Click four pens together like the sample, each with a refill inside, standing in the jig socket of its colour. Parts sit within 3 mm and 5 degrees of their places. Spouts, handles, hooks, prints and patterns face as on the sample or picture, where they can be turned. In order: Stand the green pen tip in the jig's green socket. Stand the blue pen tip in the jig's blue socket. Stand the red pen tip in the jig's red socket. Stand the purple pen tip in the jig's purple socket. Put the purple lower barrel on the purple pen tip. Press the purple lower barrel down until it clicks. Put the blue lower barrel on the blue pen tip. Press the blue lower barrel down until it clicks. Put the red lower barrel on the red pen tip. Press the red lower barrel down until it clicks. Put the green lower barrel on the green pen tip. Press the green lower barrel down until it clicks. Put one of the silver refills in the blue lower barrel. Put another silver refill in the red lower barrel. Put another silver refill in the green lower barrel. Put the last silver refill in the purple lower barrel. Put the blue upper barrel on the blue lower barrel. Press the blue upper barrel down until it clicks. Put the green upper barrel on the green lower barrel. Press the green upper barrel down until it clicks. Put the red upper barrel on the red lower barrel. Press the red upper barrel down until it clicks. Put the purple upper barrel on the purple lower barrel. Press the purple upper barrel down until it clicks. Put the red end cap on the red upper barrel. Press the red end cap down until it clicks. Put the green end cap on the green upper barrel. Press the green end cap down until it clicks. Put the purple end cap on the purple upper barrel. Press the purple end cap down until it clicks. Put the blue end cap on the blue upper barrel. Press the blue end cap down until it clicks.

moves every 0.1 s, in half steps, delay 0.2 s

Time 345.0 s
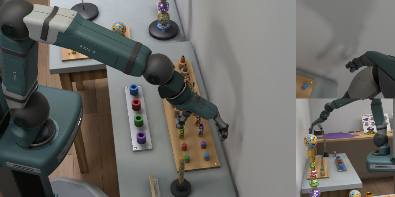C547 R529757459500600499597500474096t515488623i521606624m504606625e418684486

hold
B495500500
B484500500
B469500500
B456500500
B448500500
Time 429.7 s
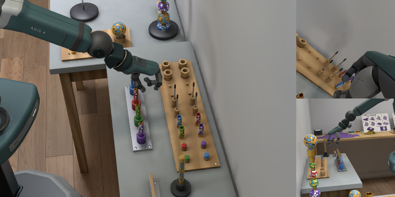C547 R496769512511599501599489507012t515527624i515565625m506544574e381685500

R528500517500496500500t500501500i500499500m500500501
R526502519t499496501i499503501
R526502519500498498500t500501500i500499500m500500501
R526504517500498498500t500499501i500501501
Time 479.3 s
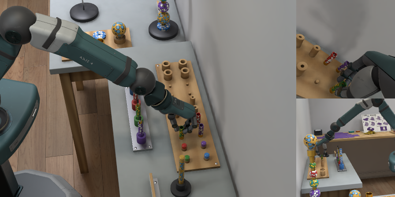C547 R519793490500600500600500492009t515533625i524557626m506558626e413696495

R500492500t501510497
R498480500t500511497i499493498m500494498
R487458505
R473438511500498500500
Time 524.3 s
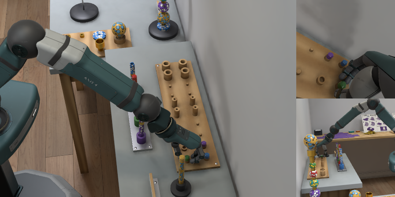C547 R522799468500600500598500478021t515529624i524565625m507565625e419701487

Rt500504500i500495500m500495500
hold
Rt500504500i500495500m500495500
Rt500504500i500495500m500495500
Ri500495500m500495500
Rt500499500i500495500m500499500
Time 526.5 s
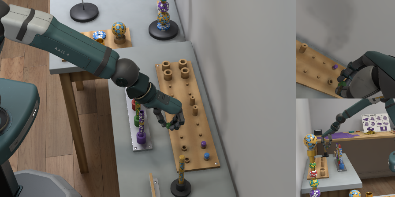C547 R505774484501600500599499487007t516535624i524557625m506558626e393687496

R441456562500488500500
R443462562500488500500
R449476557502488502500
R461498544502490502500
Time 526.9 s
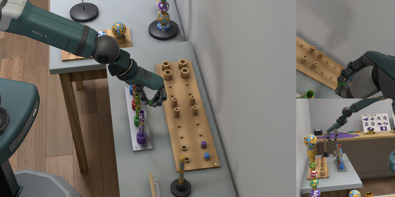C547 R492764497501600500600499496007t516535624i524556625m506558626e377684498

R476510530
R490512515t499506498i499497499m500495498
R499510506500498500500
R502506502t499507498
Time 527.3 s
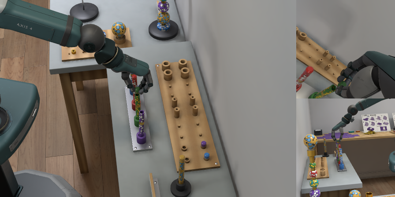C547 R485763505500600500600500502007t516535624i524556625m506558626e372684499

R500504500
hold
R500500500
hold
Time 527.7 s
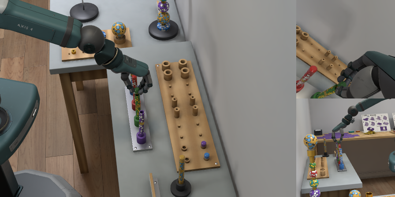C547 R485765505500600500600500502008t515534624i524556625m506558626e372684499

hold
R500502500t500508497
R502506500t500509497
R502510500m500494497
R500512500
R498512500
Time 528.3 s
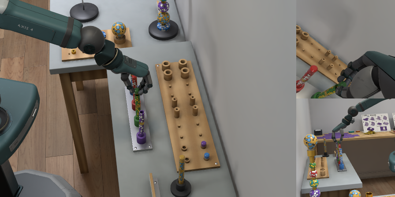C547 R485766505500600500600500502008t515535624i524556625m506558626e373684499

R498510500
hold
R500502500t500509497
Rt501510497i499496499
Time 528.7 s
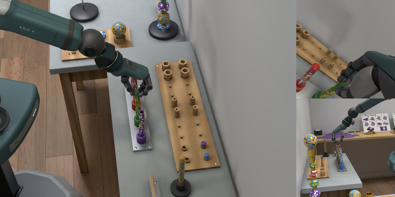C547 R485768505500600500600500502008t515535624i524556625m507558625e373684499

hold
Rt501511497
Rt500506498i499498499m500496498
Rt500501500i500500499m500499500
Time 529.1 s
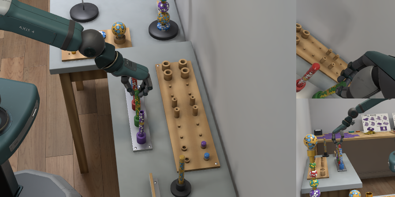C547 R485768505500600500600500502007t515535624i524556625m507558625e374684499

Rt500498500i500502500m500502500
Rt500498500i500503500m500503500
Ri500502500m500502500
hold
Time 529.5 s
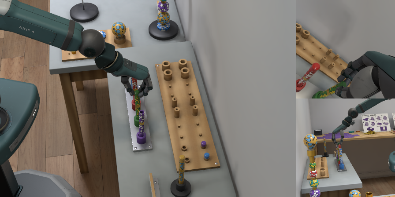C547 R485768505500600500600500502011t515533624i524558625m507559625e374684499

R500496500
R500488500i500502500m500501500
R500484498
R500484498i500502501
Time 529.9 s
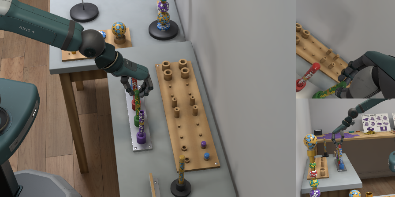C547 R485768505500600500600500502013t515532624i524559625m507561625e373684499

R500488498
R500494500
hold
Rt500504501i500494500m499495500
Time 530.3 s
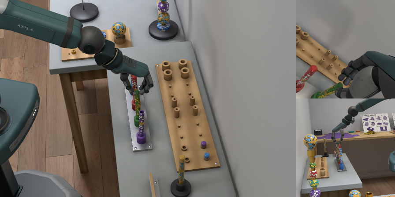C547 R485765505500600500600500502014t515532624i524562626m507562625e372684499

hold
Rt500504500i500493500m500494500
Rt500506500i500493500m500494500
Rt500506500m500495500
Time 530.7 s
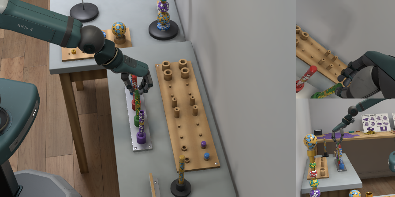C547 R485765505500600500600500502007t515535625i524557626m506558626e372684499

Rt500501499i499497499m500499499
Rt500505498i499497498m500497498
Rt501509496i498496498m499495497
Rt501508497i500501499
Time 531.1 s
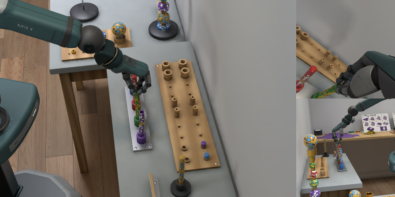C547 R485764505500600500600500502001t515537625i524551626m507555626e372684499

R498510500t501505498i500501499m500498499
R498518498t501506498i500499499m500498499
R496524498t501507498
R496534500t501506498
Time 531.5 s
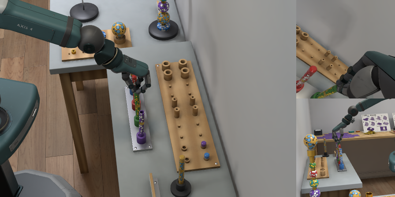C547 R485765505501600500600499502000t515540623i523548625m506551624e372684499

R496538500t501505499
R496542500t501505499
R496544500
hold
